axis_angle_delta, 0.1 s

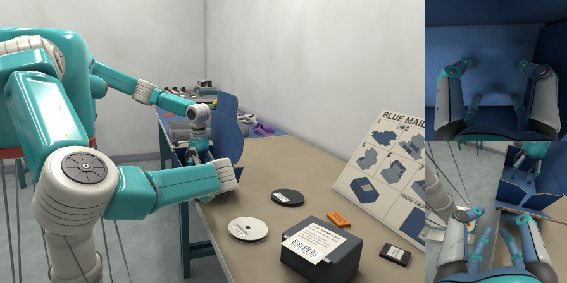R 370 -251 870, 2 85 -53, 83 -31 -46, 40, tips 0 -35 126, 18 0 122, 0 18 122, -18 0 122. L 472 29 815, 0 -1 -100, -63 78 -1, 86, tips 0 50 123, 50 0 123, 0 -50 123, -50 0 123. Base. Camera 155 -936 1229, 34 89 -29, 93 -36 0

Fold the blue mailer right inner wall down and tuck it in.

right position: 3.4 1.1 0.4; rotation: -0.03 -0.71 0.70 6.4; gripper: 9.0; thumb: 0.0 -1.8 -0.3; index: 5.3 0.0 -0.4; middle: 0.0 3.5 0.1; ring: -3.5 0.0 0.1
left position: -0.1 0.1 -1.1; rotation: 0.89 0.31 0.34 0.7; gripper: 8.7; thumb: 0.0 0.0 0.0; index: -0.1 0.0 0.1; middle: 0.0 -0.1 0.0; ring: 0.3 0.0 0.0
base: 0.0 0.0 0.0
